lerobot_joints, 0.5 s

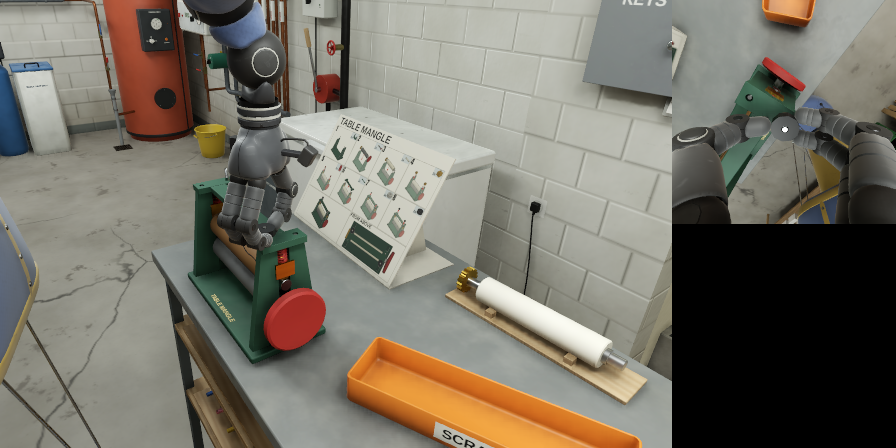R joints 134 30 -116 130 -64 27 -39, 554 -88 226, -1 0 -100, -68 -73 0, 27, tips 0 -27 159, 15 22 161, -15 22 161. Torso joints 641. Camera 447 -744 581, 29 84 -45, 95 -31 2
{"j1.pos": 133.9, "j2.pos": 29.9, "j3.pos": -115.7, "j4.pos": 130.3, "j5.pos": -64.2, "j6.pos": 27.5, "j7.pos": -38.8, "grip.pos": 17, "thumb_x.pos": 0.0, "thumb_y.pos": -27.1, "thumb_z.pos": 158.9, "index_x.pos": 15.2, "index_y.pos": 21.9, "index_z.pos": 161.2, "middle_x.pos": -15.2, "middle_y.pos": 22.1, "middle_z.pos": 161.0, "t1.pos": 640.7}

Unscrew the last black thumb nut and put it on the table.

{"j1.pos": 136.0, "j2.pos": 31.3, "j3.pos": -115.8, "j4.pos": 131.5, "j5.pos": -64.3, "j6.pos": 29.0, "j7.pos": -38.7, "grip.pos": 46, "thumb_x.pos": 0.0, "thumb_y.pos": -47.9, "thumb_z.pos": 174.8, "index_x.pos": 15.2, "index_y.pos": 48.1, "index_z.pos": 178.0, "middle_x.pos": -15.2, "middle_y.pos": 47.7, "middle_z.pos": 177.8, "t1.pos": 640.8}
